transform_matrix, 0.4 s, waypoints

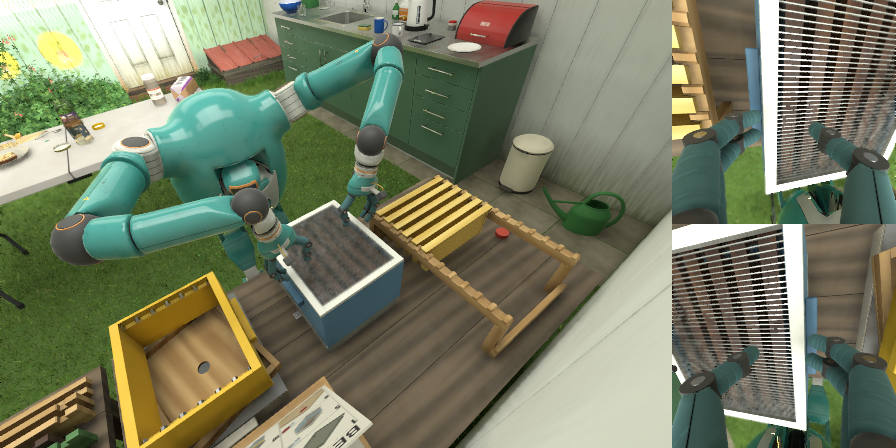R 481 -37 929, 1 22 -98, -4 -97 -22, 52, tips 0 -36 146, 12 34 147, -12 31 146. L 446 190 928, -1 -23 -97, -2 -97 23, 53, tips 0 36 145, 12 -33 147, -12 -34 147. Base. Camera 949 -186 1528, -61 37 -70, 58 81 -8
right matrix: 0.999 -0.037 0.008 0.481 -0.038 -0.974 0.222 -0.037 0.000 -0.222 -0.975 0.929; gripper: 0.052; thumb: 0.000 -0.036 0.146; index: 0.012 0.034 0.147; middle: -0.012 0.031 0.146
left matrix: 1.000 -0.021 -0.008 0.446 -0.022 -0.972 -0.233 0.190 -0.003 0.233 -0.972 0.928; gripper: 0.053; thumb: 0.000 0.036 0.145; index: 0.012 -0.033 0.147; middle: -0.012 -0.034 0.147
base: 0.000 0.000 0.000

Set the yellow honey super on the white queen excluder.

right matrix: 1.000 -0.024 0.003 0.479 -0.024 -0.975 0.219 -0.092 -0.002 -0.219 -0.976 0.959; gripper: 0.035; thumb: 0.000 -0.029 0.144; index: 0.012 0.027 0.145; middle: -0.012 0.027 0.146
left matrix: 1.000 -0.011 0.000 0.449 -0.011 -0.972 -0.235 0.136 0.002 0.235 -0.972 0.957; gripper: 0.027; thumb: 0.000 0.025 0.144; index: 0.012 -0.025 0.145; middle: -0.012 -0.025 0.145
base: 0.000 -0.001 0.000
